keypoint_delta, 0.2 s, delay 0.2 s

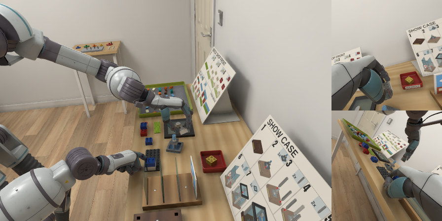R -178 691 658, 27 96 9, 74 -26 61, 0, tips 45 95 117, 40 136 149, 7 50 80. L 21 561 786, 33 93 -17, -92 27 -28, 25, tips 21 -34 153, 30 -80 155, 6 -81 154. Camera 690, -4 52 85, 100 8 0

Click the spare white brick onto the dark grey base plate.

R504514504489502487490504488t500500500i499484505m500500500 L424514495482503514457517497t504467488i499522492m501511496
